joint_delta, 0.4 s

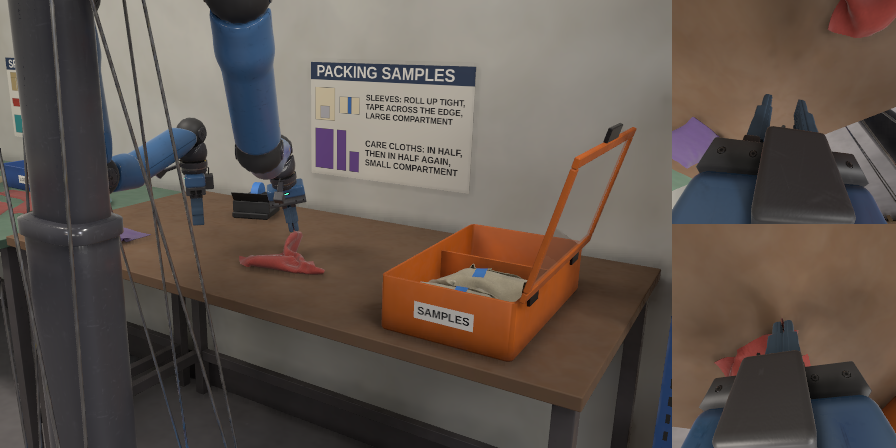R joints -32 29 59 -9 -73 -6, 590 62 74, 29 1 -96, 60 -78 18, 3. L joints 5 -3 109 0 -104 -50, 425 246 103, 5 1 -100, -70 -71 -4, 34. Torso joints 792. Base. Camera -800 -984 560, 81 53 -27, 55 -84 0

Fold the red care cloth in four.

R532487512489528617497 L434514469499503567500 B500500500
